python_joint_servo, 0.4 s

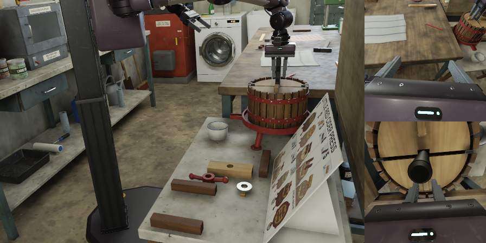R joints 94 15 -114 47 -75 18 64, 636 -178 248, 0 1 -100, -87 49 0, 28. L joints 4 123 -42 116 15 26 -89, 483 372 378, 63 -53 -57, -64 -77 0, 110. Torso joints 779. Base. Camera 26 -1342 624, 16 90 -40, 98 -21 -7
right.servo_j([1.643, 0.255, -1.991, 0.828, -1.304, 0.322, 1.121])
right.gripper.move(0.028)
left.servo_j([0.063, 2.152, -0.736, 2.029, 0.262, 0.451, -1.555])
left.gripper.move(0.110)
torso.move(0.779)
base.move(0.000, 0.000, 0.000)

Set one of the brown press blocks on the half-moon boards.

right.servo_j([1.881, 0.284, -2.136, 0.988, -1.324, 0.507, 1.194])
right.gripper.move(0.042)
